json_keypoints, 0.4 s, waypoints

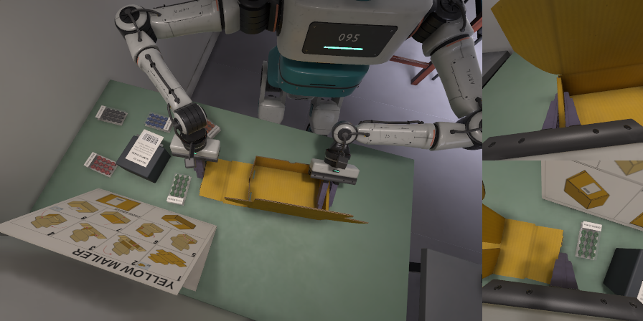R 434 -378 773, 23 -4 -97, -7 -100 3, 0. L 532 15 765, 78 -8 -62, -10 -100 0, 9. Base. Camera 642 -226 1501, -34 -3 -94, -8 100 0
{"right": {"points": [406.4, -373.1, 889.6, 435.1, -367.9, 772.8, 433.7, -387.8, 773.3]}, "left": {"points": [438.1, 24.5, 839.3, 530.7, 0.6, 765.5, 533.6, 29.8, 765.5]}, "base": [0.0, 0.0, 0.000]}

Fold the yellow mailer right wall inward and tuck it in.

{"right": {"points": [411.3, -341.0, 920.3, 439.5, -333.3, 803.5, 437.7, -353.2, 803.5]}, "left": {"points": [437.2, 23.3, 829.9, 532.5, 0.5, 759.3, 535.0, 27.7, 759.2]}, "base": [0.0, 0.1, 0.000]}
